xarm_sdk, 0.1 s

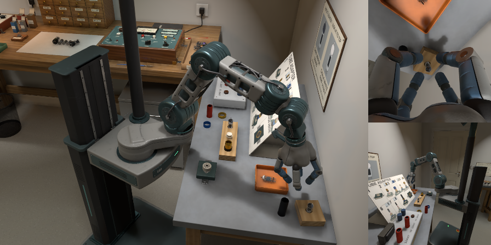R 639 121 119, 23 6 -97, 94 25 24, 40, tips 0 -30 157, 30 0 158, 0 29 157, -29 0 158. Base. Camera 738 -708 942, -43 66 -61, 84 54 -1
arm.set_servo_cartesian([638.6, 121.2, 119.3, 166.0, -0.1, 104.8])
arm.set_gripper_position(212)
arm.move_thumb(0.0, -29.7, 157.1)
arm.move_index(29.7, 0.0, 157.6)
arm.move_middle(0.0, 29.2, 157.3)
arm.move_ring(-29.3, 0.0, 157.6)
base.move(0.0, 0.0, 0.0)

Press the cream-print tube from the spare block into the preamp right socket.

arm.set_servo_cartesian([674.5, 105.4, 121.4, 173.0, -1.9, 89.2])
arm.move_thumb(0.0, -30.4, 157.3)
arm.move_index(29.9, 0.0, 157.6)
arm.move_middle(0.0, 29.1, 157.3)
base.move(0.2, 0.0, 0.0)
